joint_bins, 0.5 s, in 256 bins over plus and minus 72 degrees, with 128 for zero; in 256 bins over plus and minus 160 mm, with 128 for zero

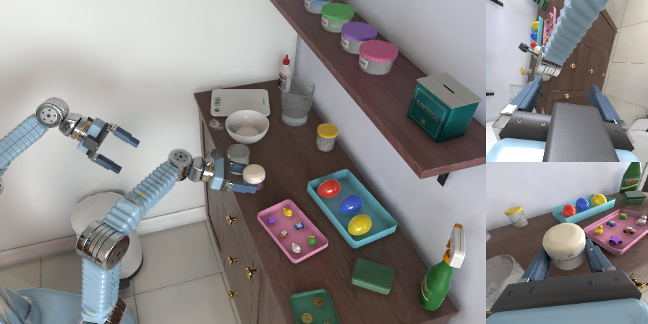R joints 88 -12 71 93 -83 60 -94, 447 -569 854, 22 -94 -28, -97 -23 1, 66. L joints -35 31 37 48 -3 73 -99, 369 -215 951, 2 -82 -57, -32 53 -79, 94. Torso joints 135. Camera -472 -723 1804, 71 14 -69, 20 -98 1

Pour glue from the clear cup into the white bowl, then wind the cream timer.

130 153 143 123 109 142 129 222 128 128 128 128 128 128 128 255 128
